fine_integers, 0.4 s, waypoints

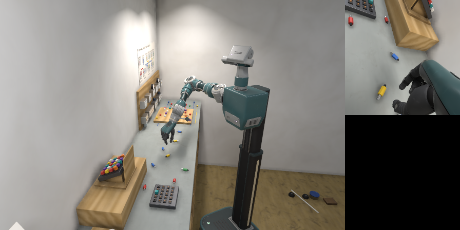R 398 -250 101, 0 0 -100, 95 33 0, 12, tips 15 28 124, 15 66 126, 6 43 74, -10 40 66, -21 39 60. Base. Camera 942 1001 866, -38 -84 -39, -91 42 0
39754,-25031,10087,18226,25542,-35,1152,1480,2786,12434,1508,6567,12551,584,4309,7401,-978,3986,6581,-2147,3891,5969,0,0,0

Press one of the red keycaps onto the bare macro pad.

30606,-37284,10079,21110,23279,25,1062,1461,2768,12435,1489,6536,12546,569,4322,7426,-982,3981,6572,-2127,3887,5975,-16,-6,0
